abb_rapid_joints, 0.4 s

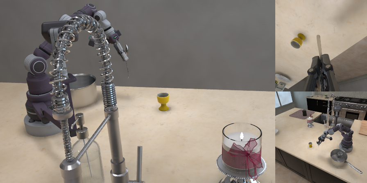R joints -5 47 40 52 84 35 -53, 359 12 194, 31 -32 -89, -2 94 -34, 4. Camera -255 -1300 671, 41 82 -40, 87 -48 -9
MoveAbsJ [-5.4,47.4,39.7,51.7,83.6,35.4,-53.4], vmax, fine, tool0;
g_MoveTo 4.4;

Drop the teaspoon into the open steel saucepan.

MoveAbsJ [-1.4,39.8,42.6,58.7,85.9,65.9,-27.2], vmax, fine, tool0;
g_MoveTo 0.0;
